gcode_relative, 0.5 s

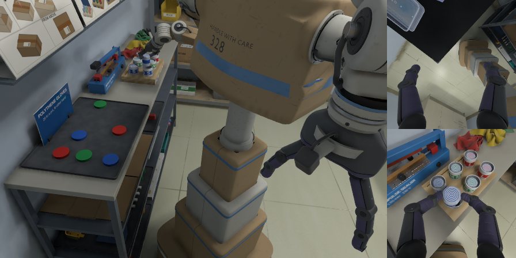R -38 -697 150, -1 -70 -71, -100 2 -1, 34, tips 0 -25 146, 0 26 146. L 348 398 418, 0 0 -100, 0 -100 0, 126, tips 0 75 146, 0 -74 147. Base. Camera 638 462 722, -53 -58 -62, -77 63 6

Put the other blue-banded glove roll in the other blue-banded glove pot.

T1 G91 G1 X-9.4 Y-8.5 Z-1.8 A0.0 B0.4 C-0.7 S19.3
T2 G91 G1 X0.2 Y0.0 Z-0.1
